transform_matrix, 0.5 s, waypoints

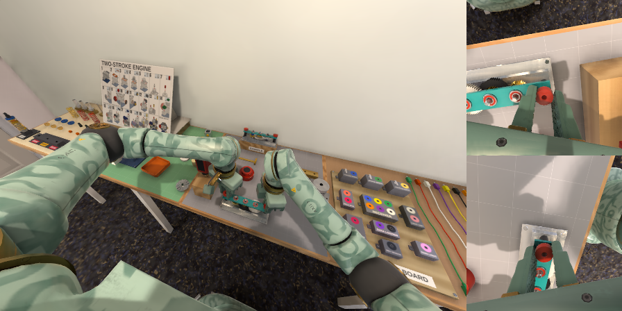R 435 6 61, -2 1 -100, -92 -39 1, 21. L 436 157 64, 0 1 -100, 38 92 0, 21. Base. Head 20 45. Camera 156 28 560, 66 24 -71, 34 -94 0
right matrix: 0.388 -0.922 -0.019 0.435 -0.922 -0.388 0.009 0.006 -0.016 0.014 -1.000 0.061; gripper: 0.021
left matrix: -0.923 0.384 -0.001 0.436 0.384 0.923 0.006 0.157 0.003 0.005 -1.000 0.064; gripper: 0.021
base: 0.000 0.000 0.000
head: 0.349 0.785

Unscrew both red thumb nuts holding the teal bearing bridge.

right matrix: 0.962 -0.272 -0.012 0.435 -0.272 -0.962 0.012 0.007 -0.015 -0.008 -1.000 0.061; gripper: 0.031
left matrix: -0.878 -0.479 -0.001 0.436 -0.479 0.878 0.004 0.157 -0.001 0.004 -1.000 0.064; gripper: 0.031
